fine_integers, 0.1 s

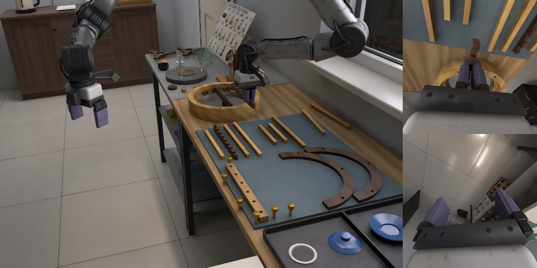R 558 -85 198, 0 0 -100, 0 100 0, 94. L 25 145 110, 0 0 -100, 77 -64 0, 9. Base. Camera 1213 772 669, -72 -51 -46, -56 83 -4
55825,-8522,19824,-1,-31415,3,9400,2453,14516,10988,-28456,-13297,-1,933,0,0,0

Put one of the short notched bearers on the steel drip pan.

55815,-8516,19813,0,-31419,2,9400,-1493,10702,10988,-28469,-13304,36,33,-2,-8,2
